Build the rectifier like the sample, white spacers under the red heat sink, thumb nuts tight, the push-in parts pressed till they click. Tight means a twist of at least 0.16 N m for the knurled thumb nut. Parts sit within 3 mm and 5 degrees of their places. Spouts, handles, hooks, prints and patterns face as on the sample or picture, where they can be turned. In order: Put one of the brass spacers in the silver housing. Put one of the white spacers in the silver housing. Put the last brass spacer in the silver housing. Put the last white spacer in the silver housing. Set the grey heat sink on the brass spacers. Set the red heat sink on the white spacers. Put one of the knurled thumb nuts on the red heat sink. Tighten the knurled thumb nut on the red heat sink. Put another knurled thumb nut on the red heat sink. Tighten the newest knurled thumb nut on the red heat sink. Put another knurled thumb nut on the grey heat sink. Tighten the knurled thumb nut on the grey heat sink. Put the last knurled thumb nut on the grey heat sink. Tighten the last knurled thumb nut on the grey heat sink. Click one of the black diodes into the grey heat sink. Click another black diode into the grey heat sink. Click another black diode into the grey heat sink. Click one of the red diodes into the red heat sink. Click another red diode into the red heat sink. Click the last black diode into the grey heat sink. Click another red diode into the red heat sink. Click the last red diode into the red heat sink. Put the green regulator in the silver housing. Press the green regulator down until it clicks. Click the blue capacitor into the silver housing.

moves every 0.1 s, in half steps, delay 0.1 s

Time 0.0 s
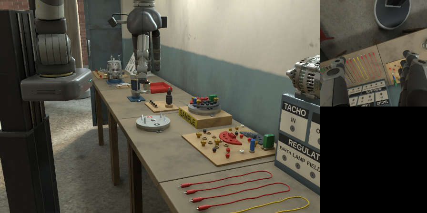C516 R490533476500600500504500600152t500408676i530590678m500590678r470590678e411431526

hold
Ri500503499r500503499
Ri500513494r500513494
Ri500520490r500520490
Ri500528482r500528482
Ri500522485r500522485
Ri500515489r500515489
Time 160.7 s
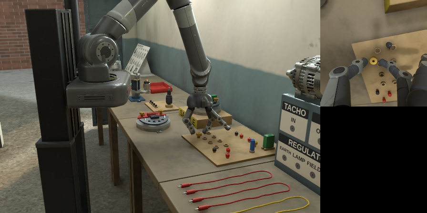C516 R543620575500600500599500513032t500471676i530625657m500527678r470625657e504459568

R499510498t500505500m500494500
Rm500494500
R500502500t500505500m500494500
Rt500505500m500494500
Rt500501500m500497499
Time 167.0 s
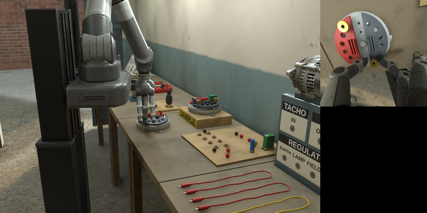C516 R481611610500600500513500401033t500471676i530613667m500527678r470613666e441453593

R499498498i500505496r500508494
Ri500507494
R500492492i500506494r500503498
R504488484
R523490479500496500500i500504496
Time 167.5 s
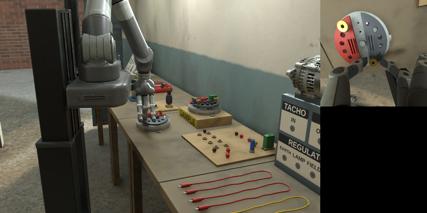C516 R481610609500600500513500401034t500471676i530622660m500528678r470624657e441452592

R541498471500492500500
R531502455500492500500i500505496
R504502444500492500500t500503500i500505496
R471502452498492501500t500507499e504488484
R447504470496490501500t500513498i500501499
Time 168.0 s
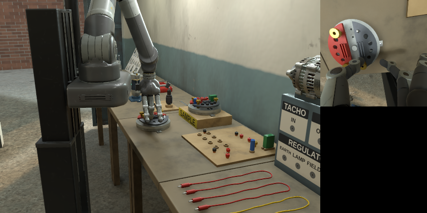C516 R487609601501600501519501402044t500461677i530624658m500528678r470625657e450448588

R431504508497486503500t500509499i500501499
R456500540499486498500
R485502540500490500500t500498501
R507502525t500495501
R515500516498496501500t500495501
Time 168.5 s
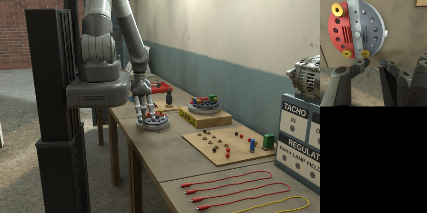C516 R477609603501600500527500404028t500476675i530623658m500528678r470625657e443448588

R518500518500496500500t500494501
R520502519t500495501
R523504514500498500500t500496501
R535502500500494500500
R547502484500492500500t500499500
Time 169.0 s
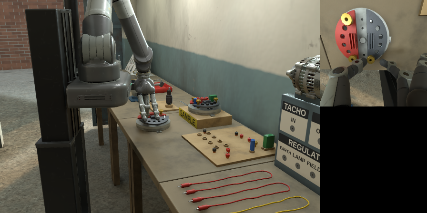C516 R481609607500600500530500405035t500469676i530623658m500528678r470625657e443450590

R537500464500492500500t500501500
R512500448500492500500t500503499
R478500454499490498500t500504499
R452502471498490501500t500504499
R440500503498490501500t500501500
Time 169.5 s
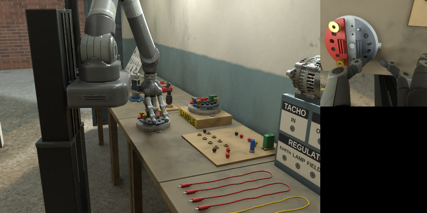C516 R488609599501600500537500407034t500470676i530623658m500528678r470625657e452448587

R455500537500488500500
R487502554500488500500t500496501
R520500554500490500500t500494502
R547500532500492500500t500493502
R559504501500492500500
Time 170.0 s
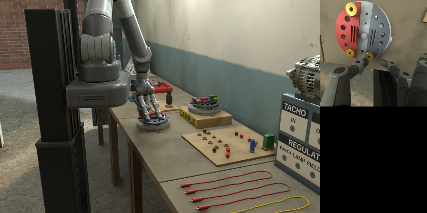C516 R480609606501600500546499411032t500472675i530623658m500528678r470625657e445449589

R545504470500492500500
R523502451500492500500
R487500450500490500500t500504499
R456500463500490500500t500504499
R439500493498490501500t500501500
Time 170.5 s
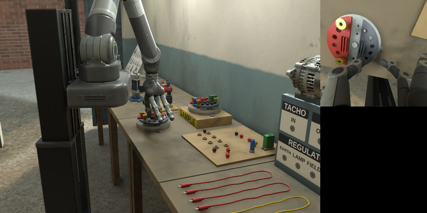C516 R490610600501600500552500415035t500470676i530623658m500528678r470625657e455448587

R450500528500490500500
R478502551500488500500
R511500557500490500500t500494502
R541500540500490500500t500493502
R558504514500492500500
